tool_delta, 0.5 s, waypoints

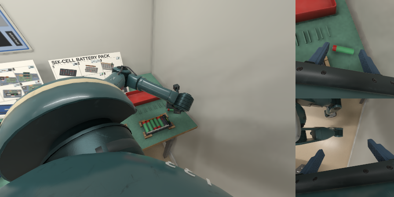R 252 257 -65, -13 98 13, 68 -1 73, 110. L 159 434 407, 9 78 63, 99 0 -14, 75. Base. Head 53 42. Camera 489, 0 67 74, 100 0 0

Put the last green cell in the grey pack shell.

R500500500 L493500528501500500500 B500500500 E499500
